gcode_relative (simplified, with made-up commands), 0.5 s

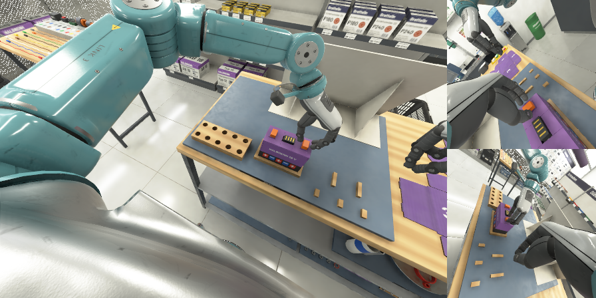R 444 -227 209, 0 0 -100, 58 82 0, 0, tips 15 42 124, 17 54 125, 7 44 68. L 481 -45 135, 0 0 -100, 4 100 0, 21, tips 15 -29 124, 24 -65 125, 7 -65 125. Base. Camera 137 34 477, 50 27 -82, 47 -88 0

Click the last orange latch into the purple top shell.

T2 G91 G1 X-0.6 Y-1.7 Z3.3 A0.2 B-0.3 C2.5 S23.8
T2 M100 (thumb) -0.2 1.5 0.0
T2 M100 (index) 0.0 -1.7 0.0
